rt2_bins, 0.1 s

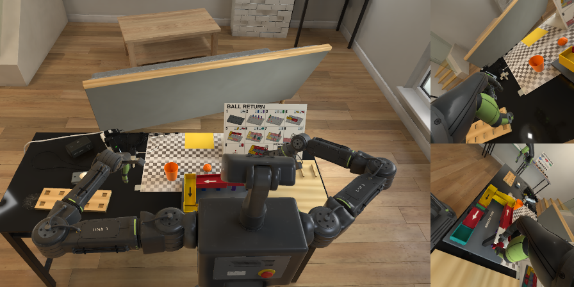R 422 -154 191, 0 0 -100, 9 100 0, 4, tips 15 33 125, 16 58 126, 7 45 64, -10 42 57, -22 41 52. L 402 424 231, 1 0 -100, -100 0 -1, 36, tips 15 -11 124, 15 -82 125, 6 -43 74, -10 -40 66, -21 -39 59. Base. Camera -424 151 1247, 70 -6 -71, -4 -100 5

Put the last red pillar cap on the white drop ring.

0 131 135 124 128 127 131 255 128 130 127 128 126 128 128 128 128 128 128 128 127 129 127 128 128 128 128 128 128 158 128 128 128 128 128 128 128 128 128 128 128 128 128 128 128 128 128 128
